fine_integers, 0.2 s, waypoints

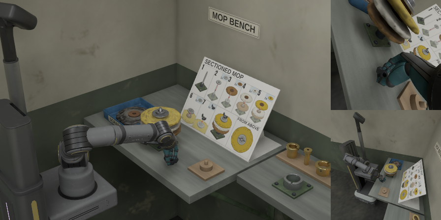R 379 -167 14, 0 0 -100, 86 50 0, 18, tips 13 21 104, 18 51 105, 3 52 106. Base. Camera -678 -1549 1180, 53 70 -48, 79 -61 -2
37869,-16690,1390,15614,27224,-33,1827,1292,2087,10446,1805,5115,10512,347,5234,10576,0,0,0

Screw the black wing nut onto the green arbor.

37808,-16694,1979,15613,27224,-36,249,1367,3566,10079,1698,4579,10362,408,4659,10387,4,12,1
